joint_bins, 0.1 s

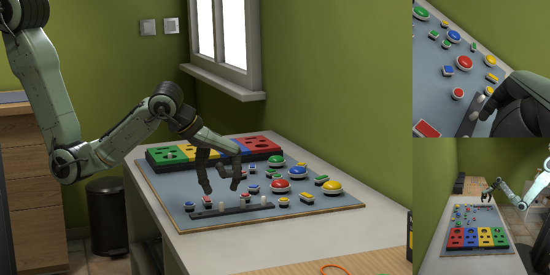R joints 24 12 115 25 -97 -34, 572 -110 83, 1 0 -100, 94 33 1, 27, tips 19 24 148, 20 88 150, 8 52 90, -13 48 79. Torso joints 611. Base. Camera 678 -1611 572, -9 97 -24, 100 8 -5

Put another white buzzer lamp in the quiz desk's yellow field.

128 127 127 128 130 127 53 128 131 128 128 126 128 128 128 128 128 128 128 128 128 128 128
